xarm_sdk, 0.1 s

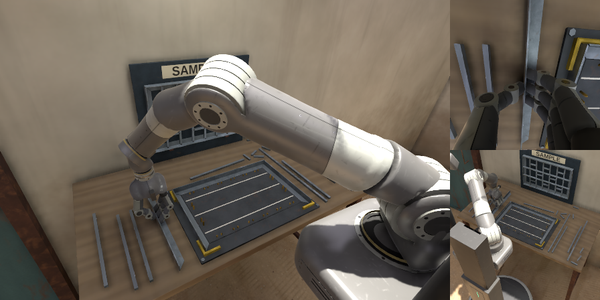R 575 387 29, 1 -7 -100, 8 -99 7, 0, tips 0 -12 175, 30 9 178, 0 9 178, -30 9 177. Base. Camera -67 455 680, 75 -39 -53, -44 -90 3
arm.set_servo_cartesian([575.4, 386.5, 28.6, 176.1, -0.3, 4.4])
arm.set_gripper_position(0)
arm.move_thumb(0.0, -11.6, 175.1)
arm.move_index(30.3, 9.1, 177.9)
arm.move_middle(0.0, 9.1, 177.7)
arm.move_ring(-30.3, 9.2, 177.2)
base.move(0.0, 0.0, 0.0)

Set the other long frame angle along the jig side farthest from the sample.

arm.set_servo_cartesian([574.7, 386.3, 38.3, 176.1, -0.3, 4.4])
arm.move_thumb(0.0, 11.0, 163.0)
arm.move_index(30.3, -4.8, 171.5)
arm.move_middle(0.0, -4.1, 171.6)
arm.move_ring(-30.3, -2.5, 171.9)
base.move(0.1, -0.1, 0.0)
